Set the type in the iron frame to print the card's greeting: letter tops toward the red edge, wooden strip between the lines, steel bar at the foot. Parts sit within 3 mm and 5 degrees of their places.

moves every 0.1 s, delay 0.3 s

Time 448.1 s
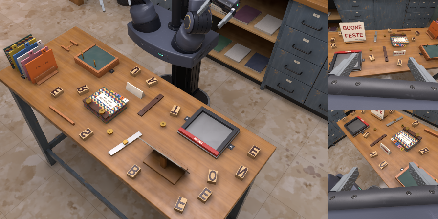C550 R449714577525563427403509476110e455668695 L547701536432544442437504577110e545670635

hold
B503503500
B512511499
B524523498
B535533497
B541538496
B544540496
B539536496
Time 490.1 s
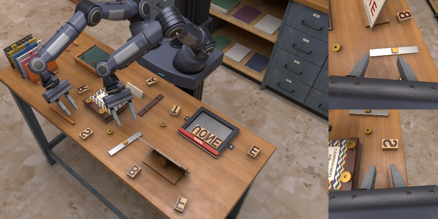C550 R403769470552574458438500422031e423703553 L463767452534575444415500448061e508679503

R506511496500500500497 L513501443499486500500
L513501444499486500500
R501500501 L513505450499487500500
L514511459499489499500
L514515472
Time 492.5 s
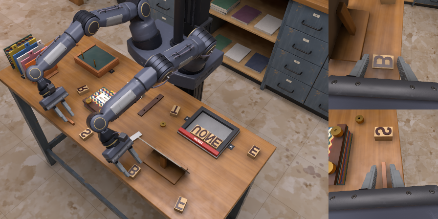C550 R400778469553574459438500422028e418714551 L473777406554574460440500420061e497717483

hold
L502501501
hold
L501499501500500500480
hold
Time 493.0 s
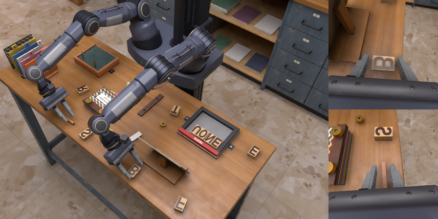C550 R400778469553574459438500422028e418714551 L474780405554574460441500420061e497718483

hold
hold
hold
hold
hold
hold
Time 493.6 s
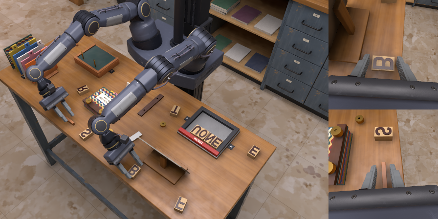C550 R400778469553574459438500422028e418714551 L474780405554574460441500420051e497718483

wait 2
L501489502
L501476502
L501459502
L502447502499501499500
L502440503498502498500
L503441504499502498500
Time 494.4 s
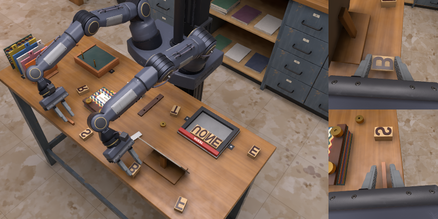C550 R400778469553574459438500422028e418714551 L474774405554574460441500420049e498716483

L504442507499502498500
L508445512498502498500
L514459522
L520475531e526453517
R501499501 L523488540501500501500
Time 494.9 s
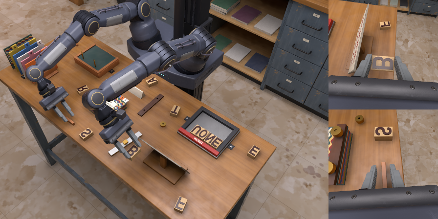C550 R400778469553574459438500422028e418714551 L475744407555571457438500422049e500705487

L524498547502500501500
L526505548502500502500
L528510544502500502500
L532517537502500502500
L536525532
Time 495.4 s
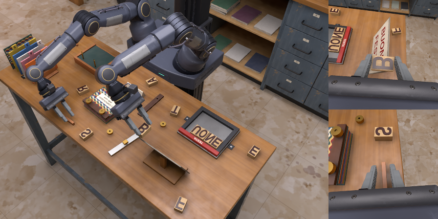C550 R400778469553574459438500421028e418714551 L484735422554571455437499423049e515681496

L541531528501500500500
L543533526
L542533525
L542534525501501500500
L542534525
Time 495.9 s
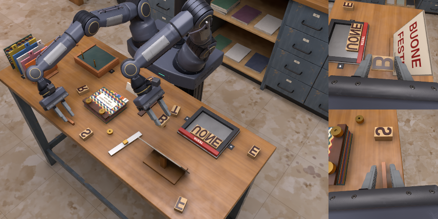C550 R400778469553574459438500422028e418714551 L502745441552573456436499423049e532669504

L541532524
L536528522
L527521517
L516512511500501500500
hold
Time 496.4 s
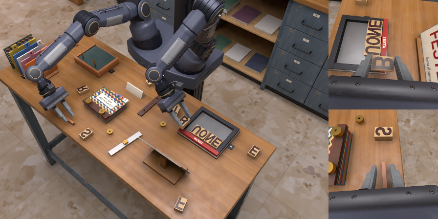C550 R400778469553574459438500422028e418714551 L523763452552573456435500424049e542665507

hold
L500499501
hold
hold
hold
L500500500
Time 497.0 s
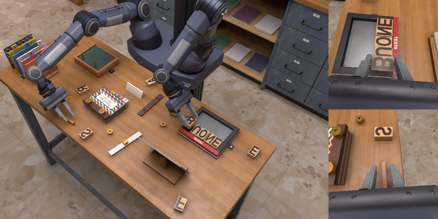C550 R400778469553574459438500422028e418714551 L531769457551573456435500424049e544665508

hold
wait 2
L501504501
L502509500
L504509499
L505505498
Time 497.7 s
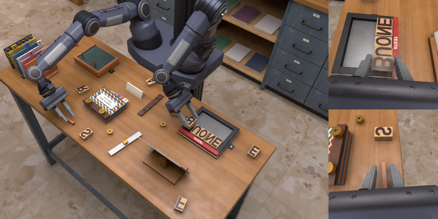C550 R400778469553574459438500422028e418714551 L531769457551573456435500424049e544665508

L504501498500500501500
L503499498
hold
hold
hold
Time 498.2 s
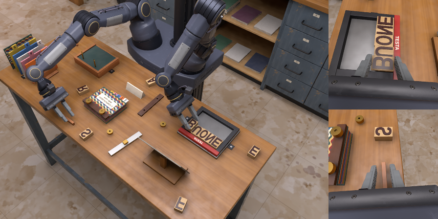C550 R400778469553574459438500422028e418714551 L532772456551574456435500424049e543666506

L501501500
L501503500
L501504501
L501505501
L500506501
L500506501
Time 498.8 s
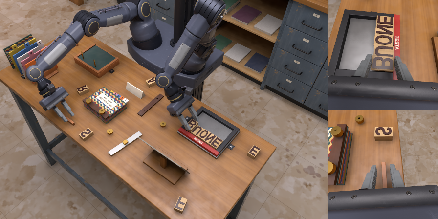C550 R400778469553574459438500422028e418714551 L532773456551574456435500424049e543666506

L500505501
L500503501
L500501501
hold
hold
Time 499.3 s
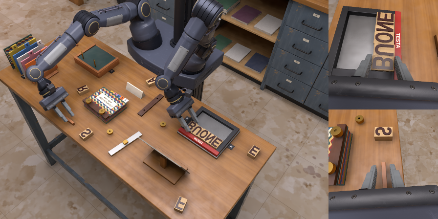C550 R400778469553574459438500422028e418714551 L532776456551574456435500424049e541668504

L501499501500500500510
L501499501500500500506
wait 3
L500500501
hold
hold
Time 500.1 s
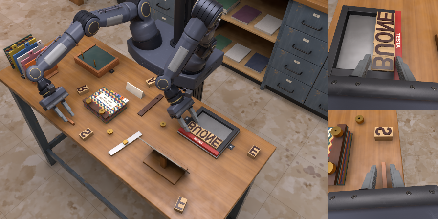C550 R400778469553574459438500422028e418714551 L532776456551574456435500424055e541668503

hold
R501501501
R501503500
R502505500
R501505500
R502505500
R501504500
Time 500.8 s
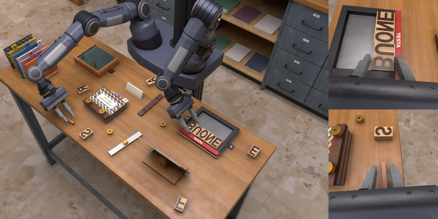C550 R400779468553574459438500422028e418715551 L532777456551574456435500424055e540668503

R501502501
R501500501
hold
R501499501499500500472
hold
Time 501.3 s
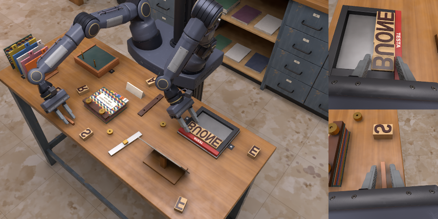C550 R401781468553574459438500422028e418716551 L532777456551574456435500424055e540668503

hold
hold
hold
hold
hold
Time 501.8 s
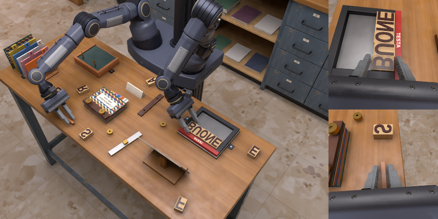C550 R401782468553574458438500422021e418716551 L532777456551574456435500424055e540668503

hold
R502489502 L500497501
R506477503 L500494501
R516464506 L500486500
R527458511 L499480498500501500500
R537458514500501500500e527446514 L497476494500507500500
R543463517 L494475490499514500503
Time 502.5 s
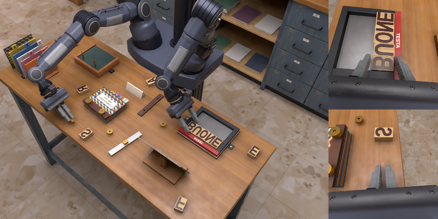C550 R402778468553574458438500422009e419712551 L532776456551574456435500424055e541668504

R548475518 L492474486499518500500
R552484519 L491474484499520500500
R556492521 L490472482499520500500
R555496521 L489472483499519500500
R557498521500501500500 L487471482499519500500
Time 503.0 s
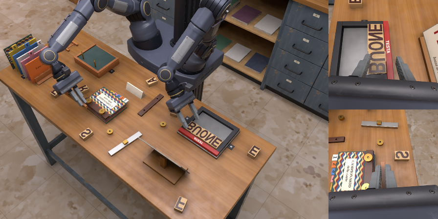C550 R420759475552574457437499422009e431687560 L530764451543574448424500435055e549663511

R556499521 L487474483499519500500
R556499521 L486476485499520500500
R555500521 L486479486499520500503
R555500521e522485515 L484480487499520500500
R555500521 L483482488499519500500
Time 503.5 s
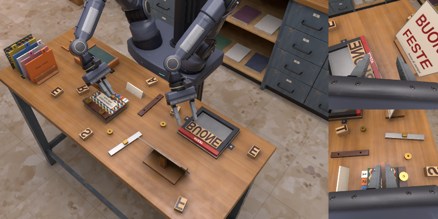C550 R449757484551574456436499423009e444671571 L524751442523573436406499465058e559661520

R554502520 L480481491499519500500
R552505519 L478480493499519500500
R541508516 L477480497499519500500
R528508512500501500500 L477481500499520500500
R514505507 L477484504499520500500
